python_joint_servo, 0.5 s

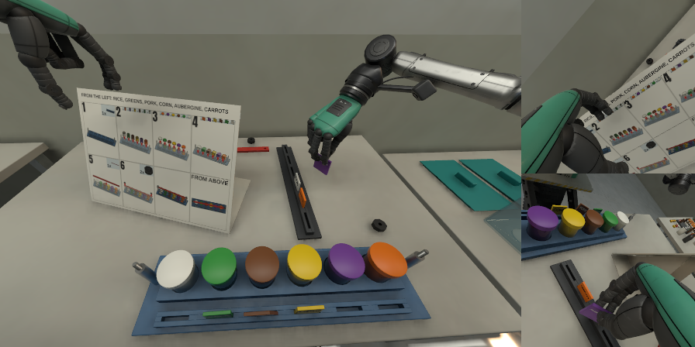R joints 110 49 -95 84 133 -90 -85, 490 -174 143, 2 1 -100, -52 85 0, 0, tips 15 37 124, 25 51 125, 5 52 125, -9 41 61, -21 40 55. L joints 91 63 -38 110 83 -101 25, 478 270 308, 0 1 -100, -96 27 0, 70, tips 14 -4 124, 23 -89 125, 6 -89 125, -10 -40 66, -21 -39 60. Torso joints 210. Base. Head -2 34. Camera 160 -4 412, 72 -3 -69, -4 -100 1
right.servo_j([1.925, 0.847, -1.656, 1.462, 2.329, -1.576, -1.491])
right.gripper.move(0.000)
right.move_thumb(0.015, 0.037, 0.124)
right.move_index(0.025, 0.051, 0.125)
right.move_middle(0.005, 0.052, 0.125)
right.move_ring(-0.009, 0.041, 0.061)
right.move_little(-0.021, 0.040, 0.055)
left.servo_j([1.583, 1.098, -0.657, 1.912, 1.445, -1.758, 0.431])
left.gripper.move(0.070)
left.move_thumb(0.014, -0.004, 0.124)
left.move_index(0.023, -0.089, 0.125)
left.move_middle(0.006, -0.089, 0.125)
left.move_ring(-0.010, -0.040, 0.066)
left.move_little(-0.021, -0.039, 0.060)
torso.move(0.210)
base.move(0.000, 0.000, 0.000)
head.move(-0.040, 0.602)

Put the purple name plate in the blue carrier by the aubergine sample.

right.servo_j([1.963, 1.014, -1.597, 1.854, 2.379, -1.812, -1.687])
right.move_thumb(0.017, 0.053, 0.118)
right.move_index(0.022, 0.043, 0.122)
right.move_middle(0.005, 0.044, 0.121)
right.move_ring(-0.010, 0.042, 0.057)
right.move_little(-0.021, 0.041, 0.052)
left.servo_j([1.581, 1.099, -0.657, 1.913, 1.445, -1.756, 0.431])
left.move_thumb(0.015, -0.003, 0.124)
left.move_ring(-0.010, -0.040, 0.065)
head.move(-0.038, 0.600)
